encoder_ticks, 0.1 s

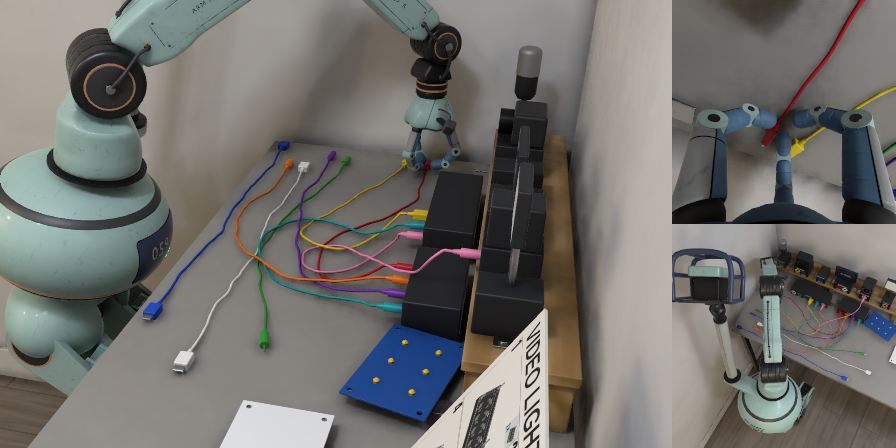R joints -33 40 82 -8 49 -143, 466 311 15, 0 -1 -100, -100 -1 0, 21, tips 0 -18 133, 16 9 132, -16 9 133. Torso joints 180. Base. Camera 602 -1222 652, -18 88 -45, 98 22 3
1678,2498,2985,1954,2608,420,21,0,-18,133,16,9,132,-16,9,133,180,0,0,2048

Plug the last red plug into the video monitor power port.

1679,2510,2988,1952,2590,423,13,0,-14,133,13,8,132,-13,7,133,180,0,0,2048
